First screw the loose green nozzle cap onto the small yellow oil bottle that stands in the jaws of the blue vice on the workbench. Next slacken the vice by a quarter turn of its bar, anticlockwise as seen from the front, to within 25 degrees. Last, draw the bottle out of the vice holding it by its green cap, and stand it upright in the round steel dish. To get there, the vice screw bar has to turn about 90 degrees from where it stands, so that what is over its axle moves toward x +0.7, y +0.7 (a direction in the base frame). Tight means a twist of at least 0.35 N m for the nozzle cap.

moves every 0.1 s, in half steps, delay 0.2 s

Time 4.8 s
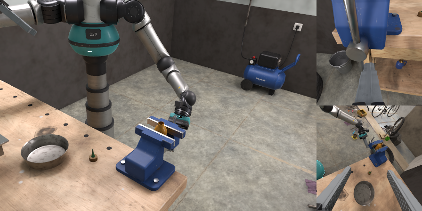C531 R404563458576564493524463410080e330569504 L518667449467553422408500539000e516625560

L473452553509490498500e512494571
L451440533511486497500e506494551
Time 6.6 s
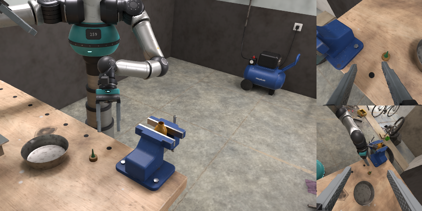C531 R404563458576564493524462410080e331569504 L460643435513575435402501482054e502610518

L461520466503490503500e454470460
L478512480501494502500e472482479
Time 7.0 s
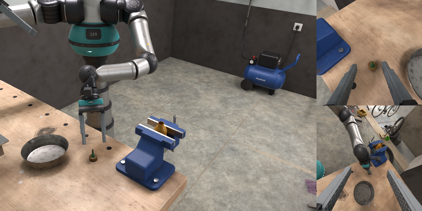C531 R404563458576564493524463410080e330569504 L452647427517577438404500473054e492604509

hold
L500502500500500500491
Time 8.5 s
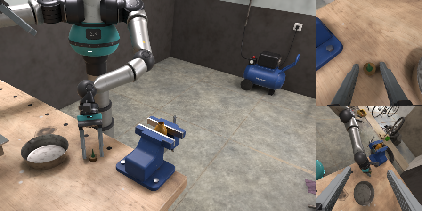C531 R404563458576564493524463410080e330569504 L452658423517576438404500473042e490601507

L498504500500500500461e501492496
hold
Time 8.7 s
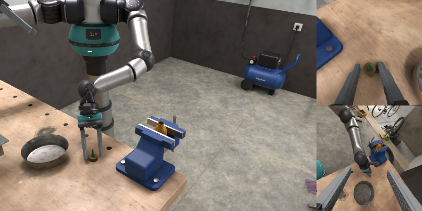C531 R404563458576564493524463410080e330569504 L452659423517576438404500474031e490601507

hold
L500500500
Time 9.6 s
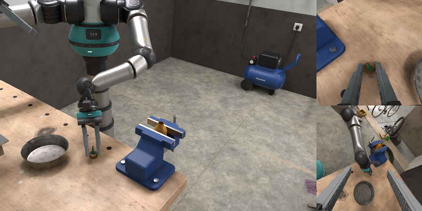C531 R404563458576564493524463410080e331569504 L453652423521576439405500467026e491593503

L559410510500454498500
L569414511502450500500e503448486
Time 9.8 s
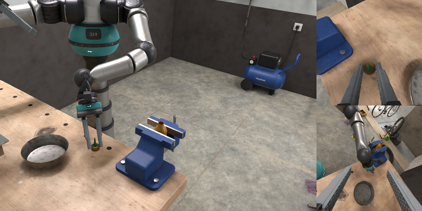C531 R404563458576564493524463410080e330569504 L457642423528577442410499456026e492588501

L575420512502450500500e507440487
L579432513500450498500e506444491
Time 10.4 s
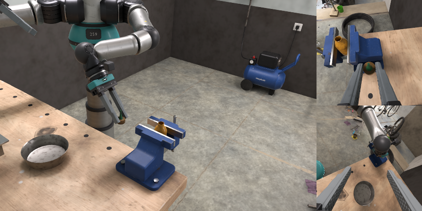C531 R404563458576564493524462410080e330569504 L479620427553577463443500418026e493574499

L569504511500462498500e496490499
L553508509500472498500
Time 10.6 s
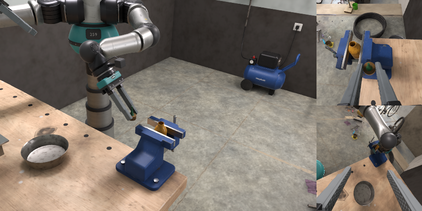C531 R404563458576564493524463410080e331569504 L488618429559577474460500409026e494572499

L538506505500480500500
L520504503500488500500
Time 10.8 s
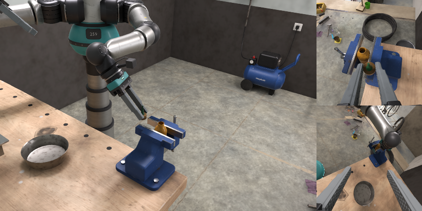C531 R404563458576564493524462410080e330569504 L496618430562577483474500403026e493570498

hold
hold
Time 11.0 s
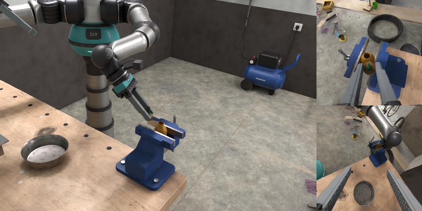C531 R404563458576564493524463410080e330569504 L501619431563577489483500401026e493571498

hold
L515500499
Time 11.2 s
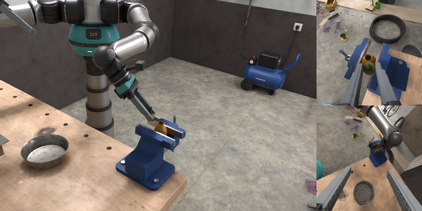C531 R404563458576564493524463410080e330569504 L501619431563577490484500401026e492571498

L527502498
L533502498
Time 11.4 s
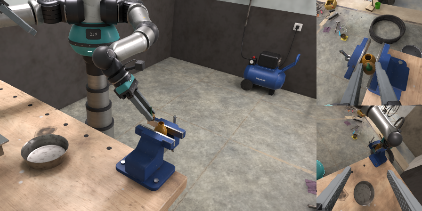C531 R404563458576564493524463410080e330569504 L501619431564577490483500401026e493571498

L532504497
L526506496
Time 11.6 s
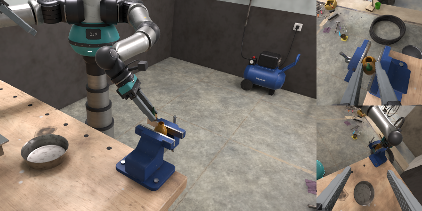C531 R404563458576564493524463410080e330569504 L505619431563577490483500401026e495571499

L517506496
L511504498
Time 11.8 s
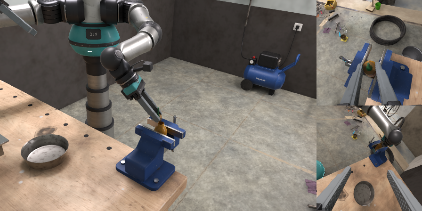C531 R404563458576564493524463410080e330569504 L508620431563577490483500401026e496571499

hold
hold
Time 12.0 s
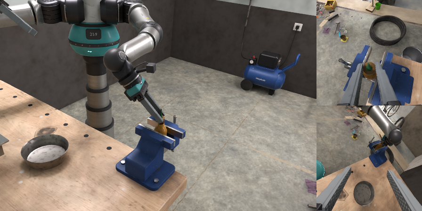C531 R404563458576564493524463410080e330569504 L510620430564577490484500401026e496571499

hold
L498502500
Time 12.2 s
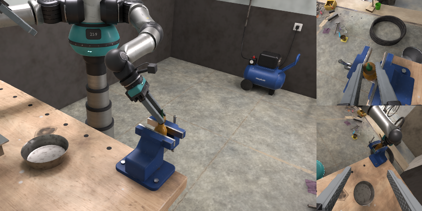C531 R404563458576564493524463410080e330569504 L510620430564577490483500401026e497571499

L498506500
L498508500
L500510500
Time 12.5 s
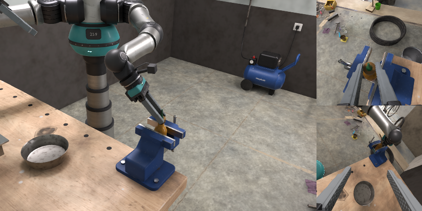C531 R404563458576564493524463410080e330569504 L510621430563577490483500401026e497571499

L500510500
L500510500
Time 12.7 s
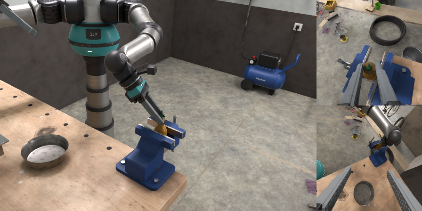C531 R404563458576564493524463410080e330569504 L510622430564577490483500401026e496572499

L500510500
L500510500
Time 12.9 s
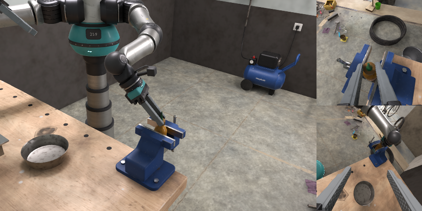C531 R404563458576564493524463410080e330569504 L510623430564577490483500401026e496573499

L500508500
L498510500
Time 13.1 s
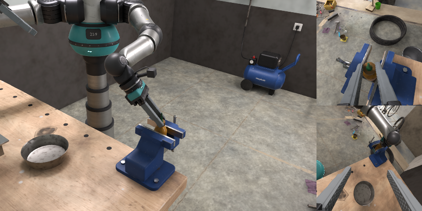C531 R404563458576564493524463410080e330569504 L510624430564576489484500401026e496573499

L498512500
hold
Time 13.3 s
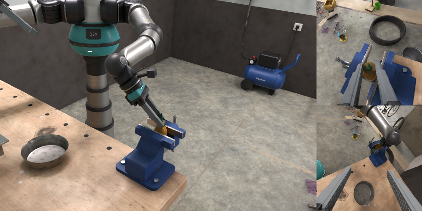C531 R404563458576564493524462410080e330569504 L510624430564576489484499401026e496573499

L500502498500500500500
hold
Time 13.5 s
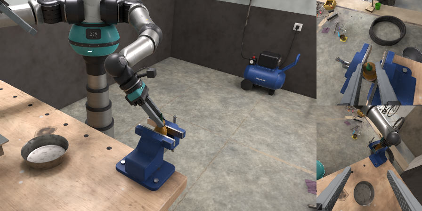C531 R404563458576564493524462410080e330569504 L510624430564576489484499401026e496573499

hold
hold
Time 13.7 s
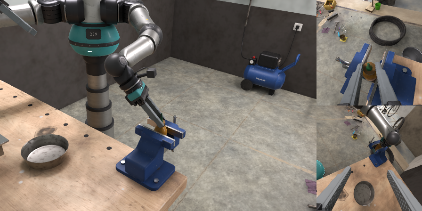C531 R404563458576564493524463410080e330569504 L510624430564576489484499401026e496573499

hold
hold
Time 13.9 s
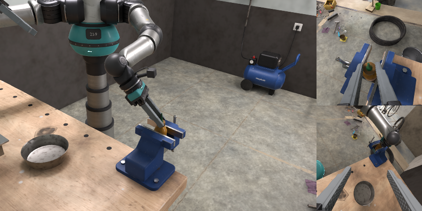C531 R404563458576564493524463410080e330569504 L510624430564576489484499401026e496573499

L499502498502522500500
L499502496504544501500
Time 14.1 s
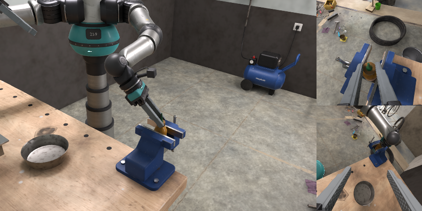C531 R404563458576564493524463410080e330569504 L510624430564576489484499401026e496573499

L501502496502556500500
L499500498502562500500
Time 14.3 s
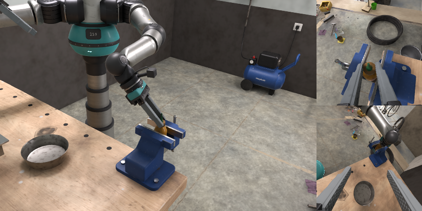C531 R404563458576564493524462410080e330569504 L510624430561576480469500405026e503573502

L499500498502566500500
L499500498502566500500
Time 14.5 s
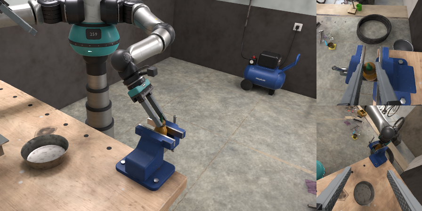C531 R404563458576564493524463410080e330569504 L510624430555577467448500415026e512573507

L499500498502564500500
L500500500500564500500
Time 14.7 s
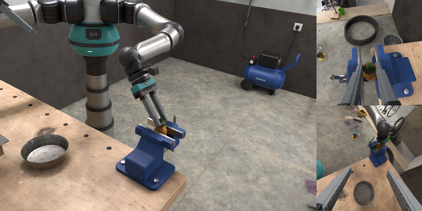C531 R404563458576564493524463410080e330569504 L509624429545577454428500430026e520572513

L500500500500564500500
L500500500500564500500
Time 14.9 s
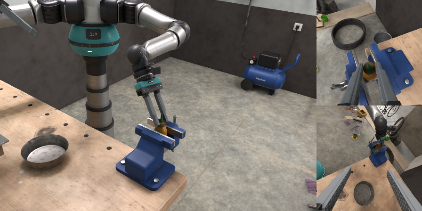C531 R404563458576564493524463410080e330569504 L509624429532577444414500450026e527572519

L500500500500564500500
L500500500502564500500
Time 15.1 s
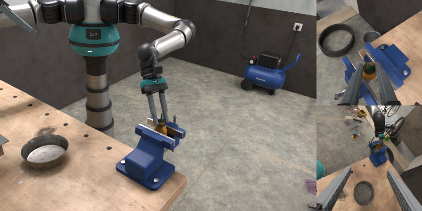C531 R404563458576564493524463410080e330569504 L509624429517577438404500472026e532572525

L500500502500562500500e519490525
L501500502500562500500
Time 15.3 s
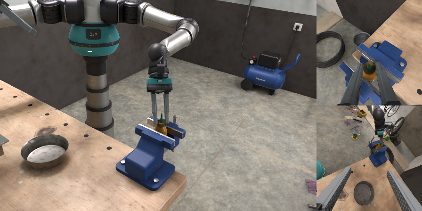C531 R404563458576564493524463410080e330569504 L508625429502577436400499497026e535572529

L501500502500560500500
L502500500500560500500
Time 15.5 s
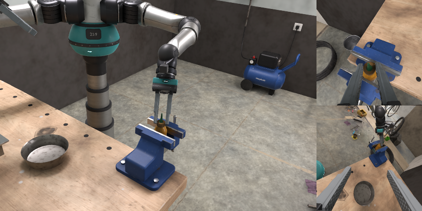C531 R404563458576564493524463410080e330569504 L508625429487577438402499520026e536571531

L504500501500562500500
L504500501500562500500
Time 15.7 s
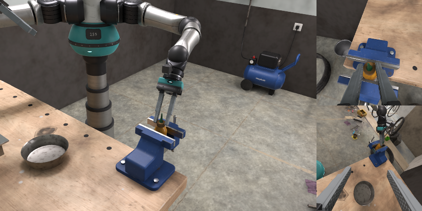C531 R404563458576564493524463410080e330569504 L508625429473577442409499542026e536572530

L504498501498556500500
L504498501498548501500
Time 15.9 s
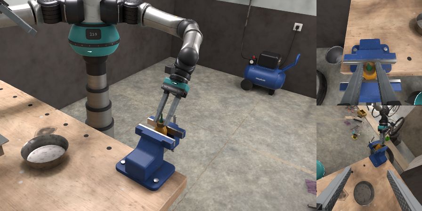C531 R404563458576564493524463410080e330569504 L508625429463577448418499558026e535573529

L504498499500530502500
hold
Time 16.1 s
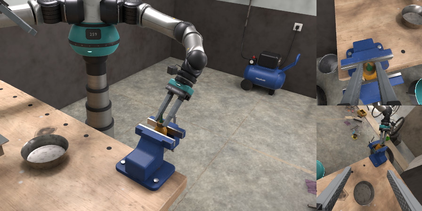C531 R404563458576564493524463410080e330569504 L507625430451577459435499576026e529575521

L506498499498500500500
hold
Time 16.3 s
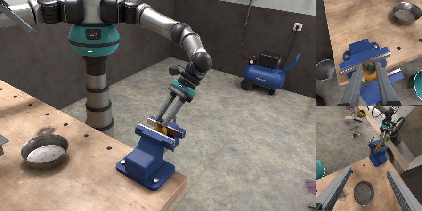C531 R404563458576564493524462410080e331569504 L507625430449577462439499579026e527576519

hold
L502500499500500500500
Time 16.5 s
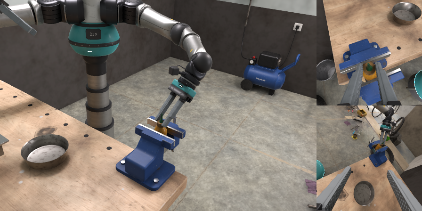C531 R404563458576564493524463410080e330569504 L507625430449577462439499579026e527575520

L500502500502502500516
hold
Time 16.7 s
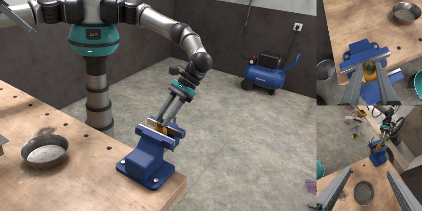C531 R404563458576564493524463410080e330569504 L507625430449577462439499579026e527576520

hold
hold
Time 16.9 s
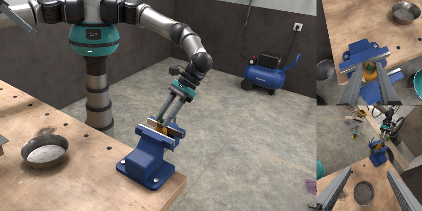C531 R404563458576564493524463410080e331569504 L508625430449577463440499580037e526575519

L498498500500496500500
L500498498500480500500
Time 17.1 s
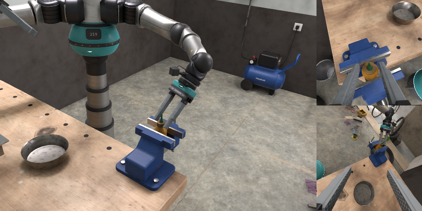C531 R404563458576564493524463410080e330569504 L507625430448577463440498580042e526575519

L502496499500460500500
L504496501500446498500
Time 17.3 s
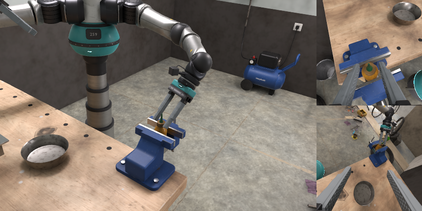C531 R404563458576564493524463410080e331569504 L507625429451577459435499576042e528575521

L502496500500438498500
L500498498500438500500
